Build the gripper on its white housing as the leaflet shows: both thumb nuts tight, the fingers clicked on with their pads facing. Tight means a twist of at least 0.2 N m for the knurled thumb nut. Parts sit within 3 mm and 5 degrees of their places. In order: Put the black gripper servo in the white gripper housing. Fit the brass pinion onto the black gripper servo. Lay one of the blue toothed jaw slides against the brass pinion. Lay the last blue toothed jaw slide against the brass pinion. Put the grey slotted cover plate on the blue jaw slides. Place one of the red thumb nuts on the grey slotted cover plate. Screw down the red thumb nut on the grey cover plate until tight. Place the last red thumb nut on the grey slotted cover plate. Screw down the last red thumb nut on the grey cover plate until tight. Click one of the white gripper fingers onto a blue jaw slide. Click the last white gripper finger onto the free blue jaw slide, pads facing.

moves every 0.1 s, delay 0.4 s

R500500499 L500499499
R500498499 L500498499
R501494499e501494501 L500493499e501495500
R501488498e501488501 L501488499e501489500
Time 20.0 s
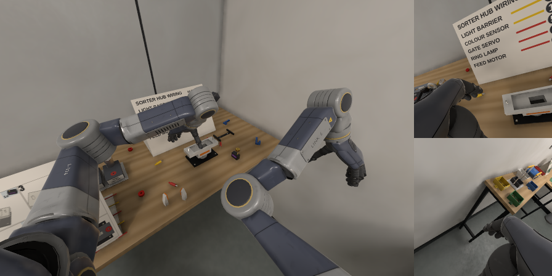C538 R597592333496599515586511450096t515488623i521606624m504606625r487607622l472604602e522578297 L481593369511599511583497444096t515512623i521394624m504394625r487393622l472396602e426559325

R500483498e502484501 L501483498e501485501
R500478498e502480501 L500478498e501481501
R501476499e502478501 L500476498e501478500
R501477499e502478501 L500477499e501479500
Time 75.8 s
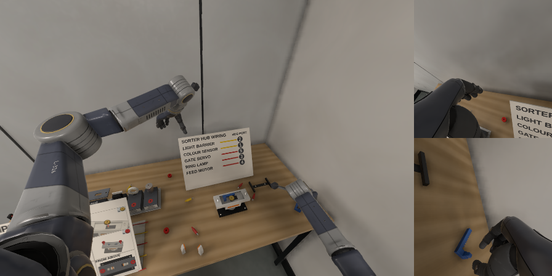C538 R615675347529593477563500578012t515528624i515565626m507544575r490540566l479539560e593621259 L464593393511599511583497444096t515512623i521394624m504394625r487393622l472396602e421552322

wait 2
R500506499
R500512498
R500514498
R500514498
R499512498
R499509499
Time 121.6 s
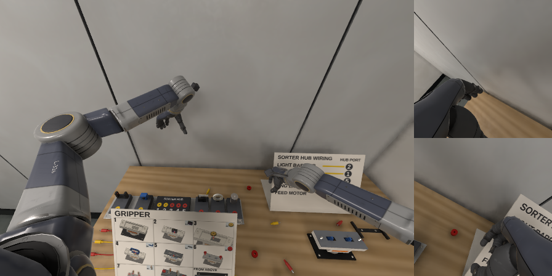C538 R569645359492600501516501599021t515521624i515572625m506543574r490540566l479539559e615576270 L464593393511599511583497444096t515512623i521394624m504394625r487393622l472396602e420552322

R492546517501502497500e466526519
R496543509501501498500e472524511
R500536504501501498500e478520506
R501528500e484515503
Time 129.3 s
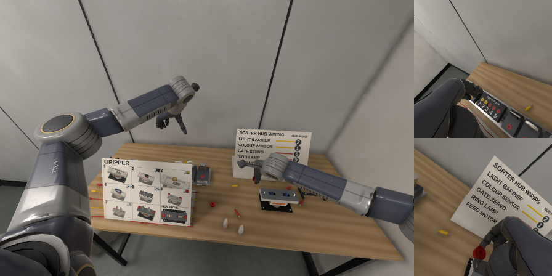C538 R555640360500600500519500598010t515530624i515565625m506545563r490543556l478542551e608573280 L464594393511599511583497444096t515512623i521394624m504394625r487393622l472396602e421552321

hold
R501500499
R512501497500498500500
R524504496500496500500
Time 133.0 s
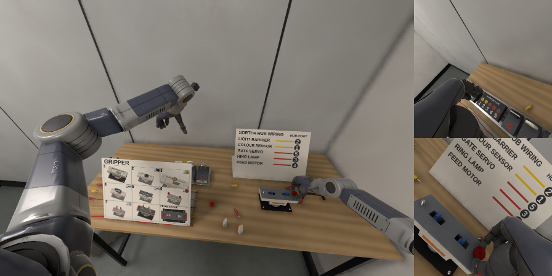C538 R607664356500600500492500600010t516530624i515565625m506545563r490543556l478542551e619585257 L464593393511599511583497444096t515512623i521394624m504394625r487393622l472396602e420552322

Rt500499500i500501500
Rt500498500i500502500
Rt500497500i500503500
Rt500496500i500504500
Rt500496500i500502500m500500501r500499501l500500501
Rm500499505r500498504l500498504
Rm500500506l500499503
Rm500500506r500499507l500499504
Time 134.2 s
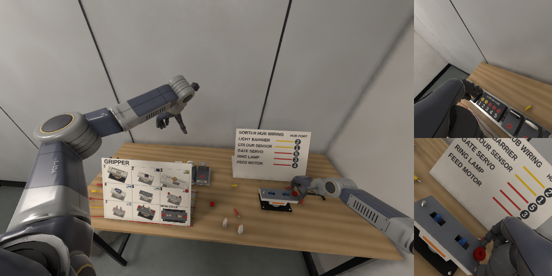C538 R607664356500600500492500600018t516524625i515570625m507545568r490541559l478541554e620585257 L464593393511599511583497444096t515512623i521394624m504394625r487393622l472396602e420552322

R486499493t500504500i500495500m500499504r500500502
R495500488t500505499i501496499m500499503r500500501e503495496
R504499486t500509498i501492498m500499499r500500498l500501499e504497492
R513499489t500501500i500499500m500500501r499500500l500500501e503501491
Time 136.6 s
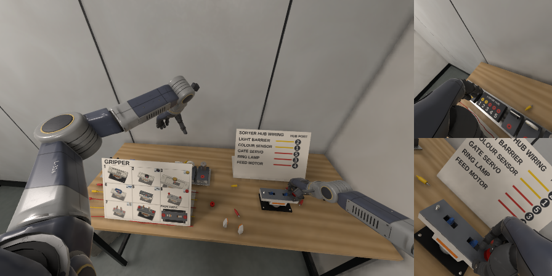C538 R602664352500600500492500600011t515529625i515565626m507544574r490540566l478539560e621582254 L464594393511599511583497444096t515512623i521394624m504394625r487393622l472396602e420553322

R525501512i498490498
R504501514i499493499
R493499514i499499500
R482497509e495495515
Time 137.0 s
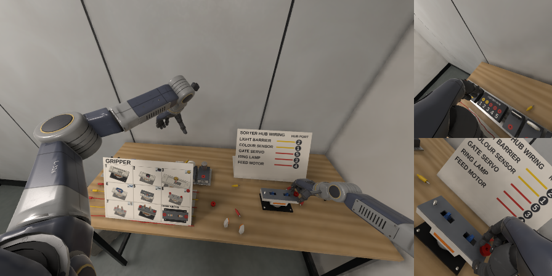C538 R611663353500600500491500600016t515528624i516575627m507544575r490540566l478539560e623585254 L464593394512599511583497444096t515512623i521394624m504394625r487393622l472396602e423552322

R476498503i500501500
R475499498
R474499494t507504500
R480499490t510510499
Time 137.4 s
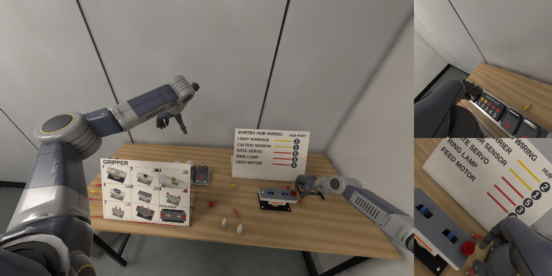C538 R610664359499600500492500600011t515528624i515564625m507544575r490540566l478539560e617585261 L463593393511599511583497444096t515512623i521394624m504394625r487393622l472396602e419552322

R491499486
R499499484t501502500e506494489
R506499483t499499500
R514499488
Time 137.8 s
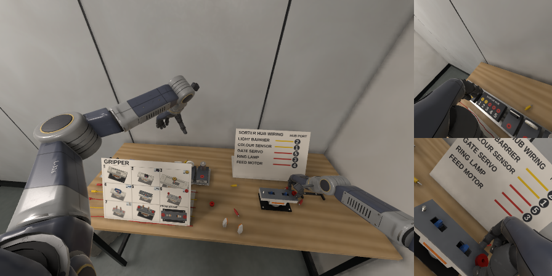C537 R601664358500600500492500600014t514526625i515565625m507544575r490540566l478539560e619582261 L463593393511599511583497444096t515512623i521394624m504394625r487393622l472396602e420552322

R520499495
R525500500
R531500504t499500500
R531500509
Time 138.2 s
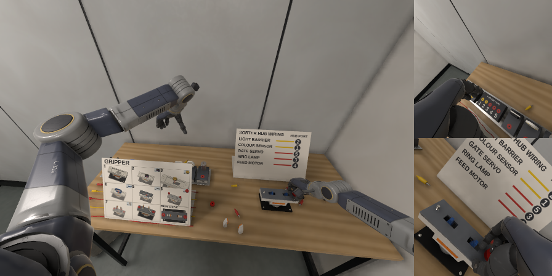C538 R603664351500600500492500600010t516529624i515565625m507544575r490540566l478539560e622581255 L464593393511599511583497444096t515512623i521394624m504394625r487393622l472396602e421552322

R521502511i498489498
R503501514i499495499e492501518
R493498514i500499500
R483497509
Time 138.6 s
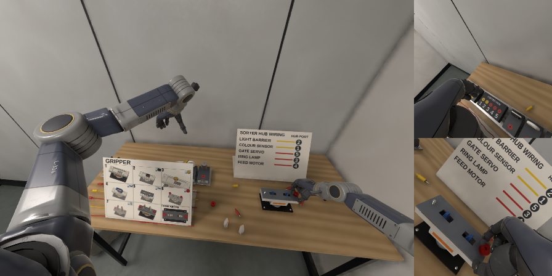C538 R612663353500600500491500600015t515528624i516573626m507544575r490540566l478539560e623584255 L464593394512599511583497444096t515512623i521394624m504394625r487393622l472396602e422552322

R476498503
R475499498
R473500494t507503500
R479499490t510509500e502492500
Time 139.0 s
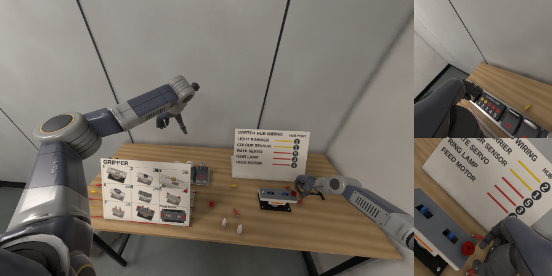C538 R611664359499600500492500600011t515528624i515565625m507544575r490540566l478539560e618584261 L463593393511599511583497444096t515512623i521394624m504394625r487393622l472396602e420552322

R491499486e505491494
R499499483t501502500
R505499483t499500500
R515499489t499499500
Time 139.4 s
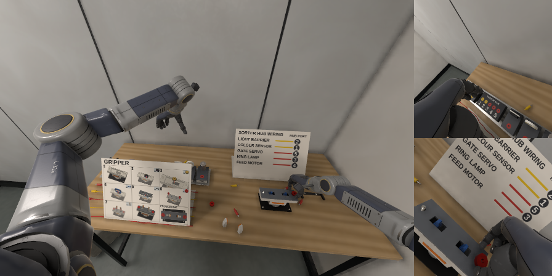C537 R601664358500600500491500600014t514525624i515565625m507544575r490540566l478539560e619581262 L463593393511599511583497444096t515512623i521394624m504394625r487393622l472396602e420552322

R521500495t499499500
R524500500i499500500
R531500503i499500500
R530500508i497496499
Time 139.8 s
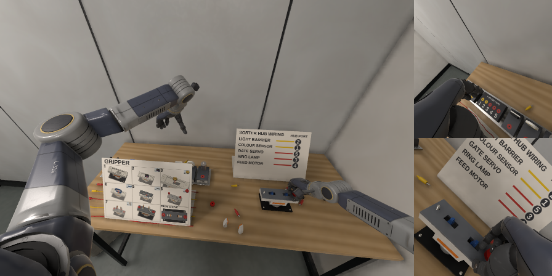C538 R603664351500600500492500600010t516529624i515565625m507544575r490540566l478539560e622580256 L464593393511599511583497444096t515512623i521394624m504394625r487393622l472396602e421552322

R517502511i499488498
R501500514i499495499e492501519
R492498514i500499500
R483498510
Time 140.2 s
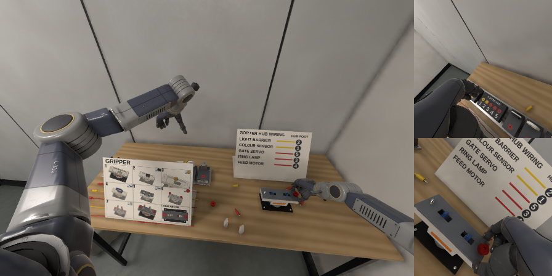C538 R612663353500600500491500600015t515528624i516572627m507544575r490540566l478539560e622584255 L464593393511599511583497444096t515512623i521394624m504394625r487393622l472396602e422552321

R477499503i500501500
R475499498
R473499494t507504500
R479499490t510509499e502491501
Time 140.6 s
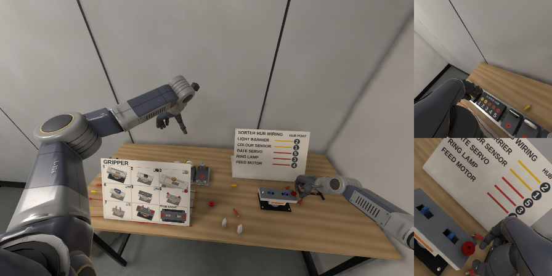C537 R611664359499600500492500600011t515528624i515565625m507544575r490540566l478539560e618584262 L463593393511599511583497444096t515512623i521394624m504394625r487393622l472396602e420552322

R491499486t506508499
R499499483t501502500
R505499483t499499500
R514499488
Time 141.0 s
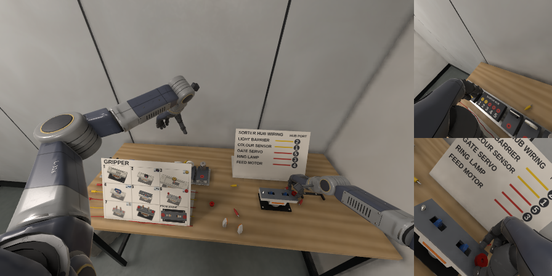C537 R601664358500600500492500600014t514526625i515565625m507544575r490540566l478539560e619580262 L463593393511599511583497444096t515512623i521394624m504394625r487393622l472396602e420552322

R521499494
R525500500
R531500504i499499500
R530501509i496497499e496504507
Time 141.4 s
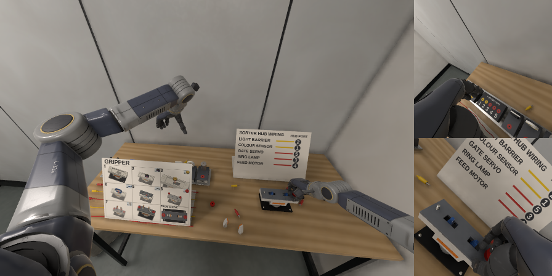C538 R603664352500600500492500600011t516529624i515565625m507544575r490540566l478539560e622579256 L464593393511599511583497444096t515512623i521394624m504394625r487393622l472396602e421552322

R518502511i498488498
R502499514
R494498513i500499500
R493498509
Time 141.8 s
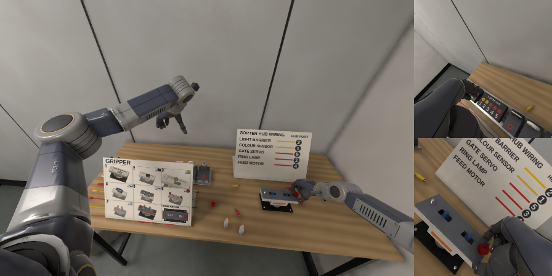C538 R612664353500600500491500600015t516528624i516573627m507544575r490540566l478539560e623583255 L464594393511599511583497444096t515512623i521394624m504394625r487393622l472396602e422552321

hold
hold
hold
hold
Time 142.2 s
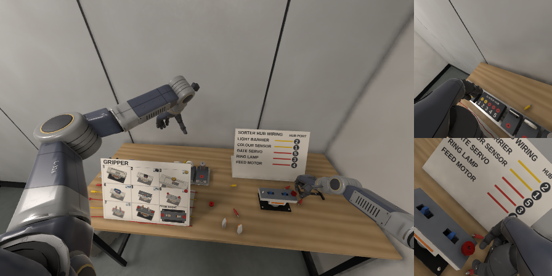C538 R611664359499600500492500600011t516528624i515565625m507544575r490540566l478539560e618584261 L463593393511599511583497444096t515512623i521394624m504394625r487393622l472396602e420552322

hold
hold
R499499499
hold
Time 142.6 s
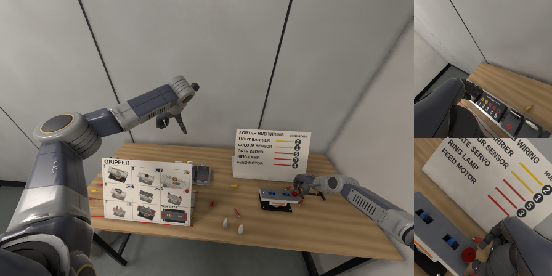C538 R612664360500600500492500600011t516528624i515565625m507544575r490540566l478539560e618584261 L464593393511599511583497444096t515512623i521394624m504394625r487393622l472396602e420552322

hold
hold
R490500499
R479499499
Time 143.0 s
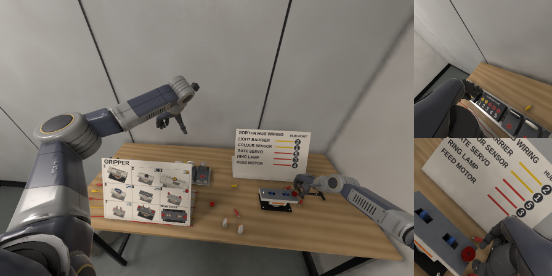C538 R612664360500600500492500600011t516528624i515565625m507544575r490540566l478539560e618584261 L464593393511599511583497444096t515512623i521394624m504394625r487393622l472396602e420552322

R474499497
R472499495e500488505
R478498491t509507500
R490498486t505507500
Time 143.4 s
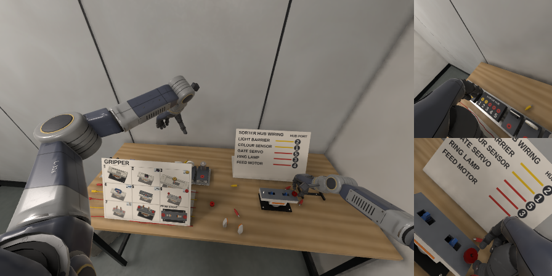C538 R608664359500600500492500600013t510526624i515565625m507544575r490540566l478539560e618582262 L463593393511599511583497444096t515512623i521394624m504394625r487393622l472396602e420552322

R500499483t501502500
R506500483t499500500
R514500488
R520499495
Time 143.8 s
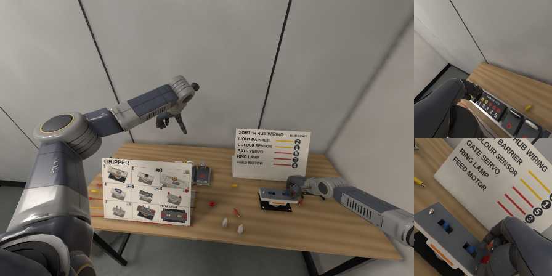C538 R601664355500600500492500600011t516528624i515565625m507544575r490540566l478539560e620578261 L464593393511599511583497444096t515512623i521394624m504394625r487393622l472396602e421552321

R526499500
R532500504i499500500e498507500
R532500509
R523501511i498490498
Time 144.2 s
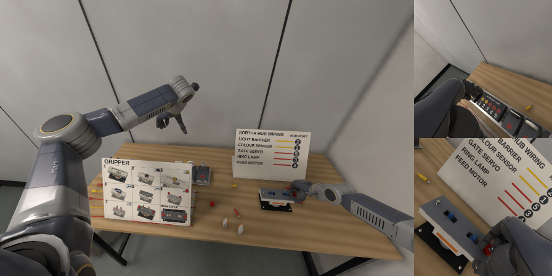C537 R604664351498600500491500600011t515529624i517566626m507544575r490540566l478539560e622579256 L464593393511599511583497444096t515512623i521394624m504394625r487393622l472396602e421552322

R503500514i499494499
R493498514i499498499
R482498509i499500500
R476498504i500501500
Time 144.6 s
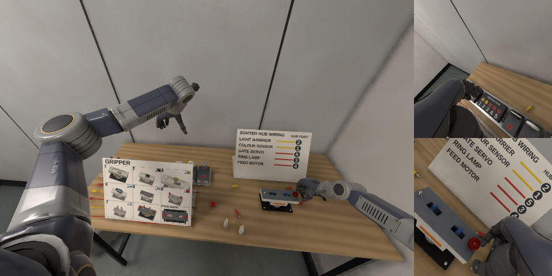C538 R613665355499600500491500600012t515529624i516566626m507544575r490540566l478539560e620583257 L464594393511599511583497444096t515512623i521394624m504394625r487393622l472396602e421553321

R476499498e499490508
R474499495t506503500
R479499490t509508499
R490499486t506508499
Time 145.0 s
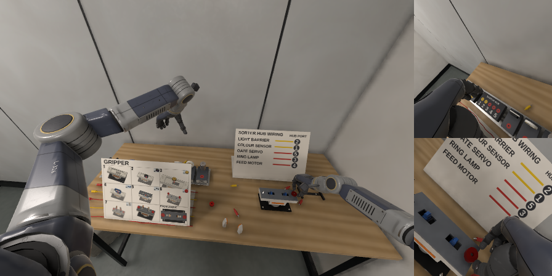C538 R609665359500600500492500600014t509526624i515565625m507544575r490540566l478539560e619582262 L464593393511599511583497444096t515512623i521394624m504394625r487393622l472396602e420552322

R499499483t501502500
R506499483t499499500
R514499488e504500490
R520499495t499499500
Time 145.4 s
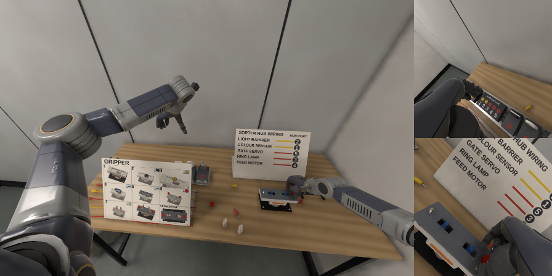C538 R601665355500600500492500600010t516529624i515565625m507544575r490540566l478539560e620577261 L464593393511599511583497444096t515512623i521394624m504394625r487393622l472396602e420552322

R525500500
R532500504i499500500
R533500510i497500500
R528501513
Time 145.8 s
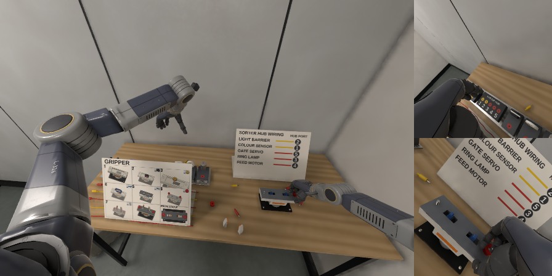C537 R604664351498600500491500600012t515528624i517566626m507544575r490540566l478539560e622578257 L464593393511599511583497444096t515512623i521394624m504394625r487393622l472396602e421552322

R505502514i498493499
R494498513i499499500
R482497508e495493515
R475497504e497489511
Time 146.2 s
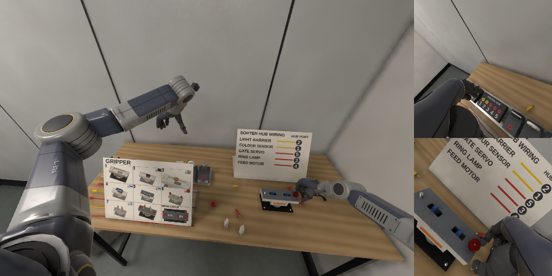C538 R613665355499600500491500600012t515528624i515566626m507544575r490540566l478539560e621583257 L464593393511599511583497444096t515512623i521394624m504394625r487393622l472396602e421552322

R475499499
R474500495
R480499490t509508500
R490499485t506509499
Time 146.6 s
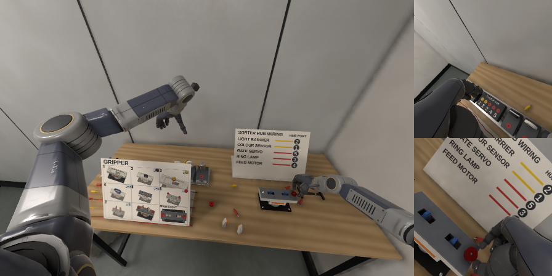C538 R609664359500600500492500600014t510525624i515565626m507544575r490540566l478539560e619580263 L463593393511599511583497444096t515512623i521394624m504394625r487393622l472396602e420552322

R499499483t501502500
R506499484
R514499488e504500490
R520500494t499499500
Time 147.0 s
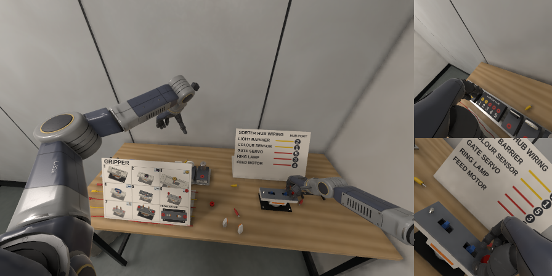C538 R601664355500600500492500600011t516529624i515565626m507544575r490540566l478539560e620576262 L464593393511599511583497444096t515512623i521394624m504394625r487393622l472396602e420552322

R526500500
R532500504i499500499
R533501510i497499499
R531501513
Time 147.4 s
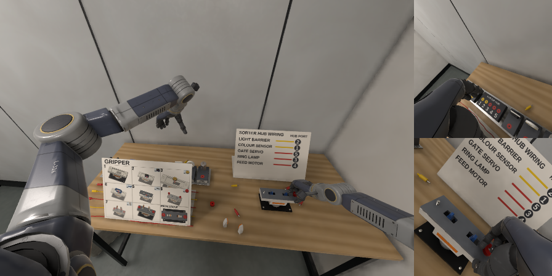C537 R604665351498600500491500600011t516529624i517566626m507544575r490540566l478539560e622577257 L464593393511599511583497444096t515512623i521394624m504394625r487393622l472396602e421552322

R508502513i499492499
R495499514i500498500
R482497509e494495516
R475497503i500501500
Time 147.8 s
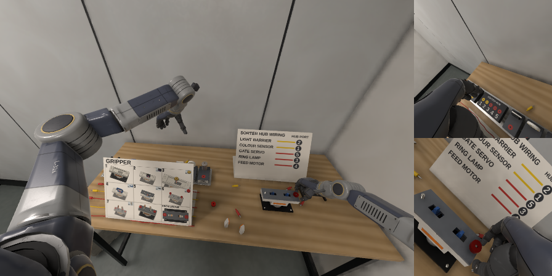C538 R613665355499600500491500600012t515529624i515566625m507544575r490540566l478539560e621582258 L464594393511599511583497444096t515512623i521394624m504394625r487393622l472396602e421552322

R475498498
R474499494
R480499491t509508499
R491499486t506507499
